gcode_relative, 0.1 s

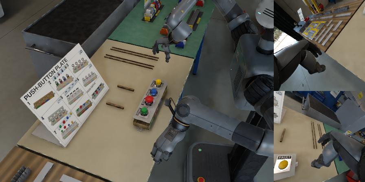R 484 -140 180, 1 1 -100, 70 -71 1, 73, tips 16 2 123, 28 91 125, 6 91 125, -13 40 66. L 434 427 147, 0 0 -100, -57 -82 0, 40, tips 17 -19 123, 26 -75 125, 6 -76 124, -13 -41 66. Base. Camera 455 949 991, 10 -70 -71, -99 -14 0

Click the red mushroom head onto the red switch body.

T1 G91 G1 X-2.0 Y-13.5 Z2.9 A-0.1 B0.1 C-2.4 S72.5
T2 G91 G1 X0.0 Y0.0 Z0.0 A0.0 B0.0 C0.0 S40.0
